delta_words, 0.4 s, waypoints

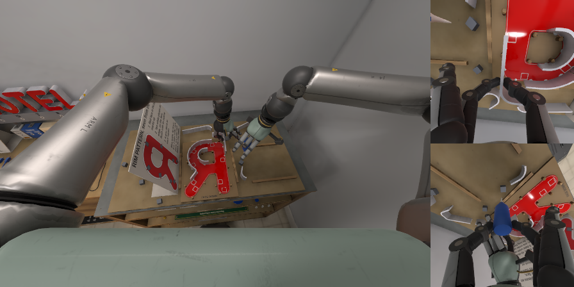R 143 517 371, -20 97 13, -60 -2 -80, 28, tips 0 -23 144, 23 84 143, 0 23 146, -23 77 145. L 45 610 452, 8 100 1, -99 8 -7, 0, tips 0 9 145, 23 -87 142, 0 -9 146, -23 -87 141. Base. Head 0 55. Camera 728, 0 82 57, 100 0 0

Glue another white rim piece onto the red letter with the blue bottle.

R left 1 up 1 near 1 tipaway 0 close 15t500508498i500505496m500487495r500500500 L right 8 down 13 away 4 ccw 2 close 1t500493497i500500500m500509496r500500500 B500500500
